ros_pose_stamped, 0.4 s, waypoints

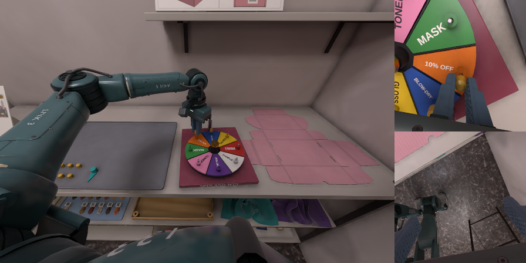R 352 -398 1052, 0 0 -100, 0 -100 0, 110. L 525 144 945, 0 0 -100, 44 90 0, 14. Base. Head 16 40. Camera 111 23 1299, 74 21 -64, 27 -96 0
right_pose: {position: {x: 0.3524, y: -0.3979, z: 1.0519}, orientation: {x: 1.000, y: 0.000, z: 0.000, w: 0.000}}
right_gripper: {position: 0.1100}
left_pose: {position: {x: 0.5248, y: 0.1436, z: 0.9446}, orientation: {x: -0.225, y: -0.974, z: 0.001, w: 0.000}}
left_gripper: {position: 0.0139}
base: {forward: 0.0000, left: 0.0000, turn_left: 0.000}
head: {pan: 0.275, tilt: 0.698}

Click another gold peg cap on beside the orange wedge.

right_pose: {position: {x: 0.3524, y: -0.3979, z: 1.0515}, orientation: {x: 1.000, y: 0.000, z: 0.000, w: 0.000}}
left_pose: {position: {x: 0.5267, y: 0.1441, z: 0.9366}, orientation: {x: -0.227, y: -0.974, z: 0.002, w: -0.003}}
left_gripper: {position: 0.0000}
base: {forward: 0.0007, left: -0.0004, turn_left: 0.000}
